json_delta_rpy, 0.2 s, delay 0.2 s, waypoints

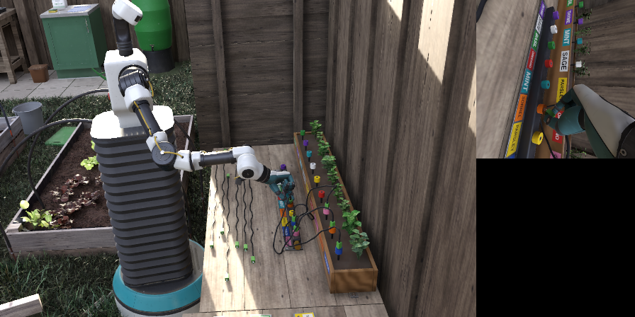R 541 -574 77, 46 -47 -75, 71 70 0, 0, tips 25 36 124, 16 56 125, 7 45 63, -10 43 55, -22 42 51. Base. Camera 118 -2049 1066, 14 87 -47, 98 -19 -6

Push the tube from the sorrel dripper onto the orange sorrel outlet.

{"arm": {"position": {"x": -0.8, "y": 6.6, "z": -3.8}, "rotation": {"roll": -5.5, "pitch": -5.0, "yaw": -1.7}, "thumb": {"thumb_x": -0.7, "thumb_y": 18.2, "thumb_z": -6.8}, "index": {"index_x": 2.9, "index_y": -16.6, "index_z": -6.8}, "middle": {"middle_x": -0.1, "middle_y": 0.0, "middle_z": 0.7}, "ring": {"ring_x": -0.2, "ring_y": -0.6, "ring_z": 0.4}, "little": {"little_x": 0.3, "little_y": 0.0, "little_z": 0.0}}, "base": {"forward": -0.1, "left": -0.2, "turn_left": 0.0}}
